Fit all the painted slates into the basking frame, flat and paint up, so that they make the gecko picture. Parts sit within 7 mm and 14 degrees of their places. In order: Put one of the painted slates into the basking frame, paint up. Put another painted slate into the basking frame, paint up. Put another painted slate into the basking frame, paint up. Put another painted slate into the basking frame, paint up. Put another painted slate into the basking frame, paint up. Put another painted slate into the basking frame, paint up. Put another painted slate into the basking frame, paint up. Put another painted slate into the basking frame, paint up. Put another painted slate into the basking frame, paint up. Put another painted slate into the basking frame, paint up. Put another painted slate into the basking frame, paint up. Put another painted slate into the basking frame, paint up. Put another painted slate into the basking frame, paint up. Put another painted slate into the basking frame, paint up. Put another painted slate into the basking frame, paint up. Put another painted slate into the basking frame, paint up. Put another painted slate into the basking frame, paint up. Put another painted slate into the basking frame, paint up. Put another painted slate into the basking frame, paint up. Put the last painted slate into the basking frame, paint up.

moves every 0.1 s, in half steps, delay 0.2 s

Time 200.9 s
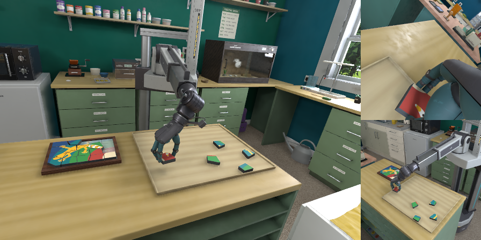C522 R494604412500600501419501441048t515514622i524578623m507578623r492528565l483531557e509550455

R443500521500460500500
R443500521500462500500
R443500521500462500500t500511498
R442500522500462500500t500509498i500494499
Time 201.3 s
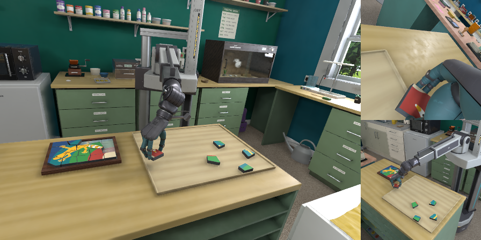C522 R482604416500600501439501421048t515514622i524578623m506578623r492529564l483531556e493550465

R441500520500460500500t500509499m500494499
R441500520500460500500t500508499
R443498521500460500500t501511498i499493499m500493498
R443498521500460500500t501513498
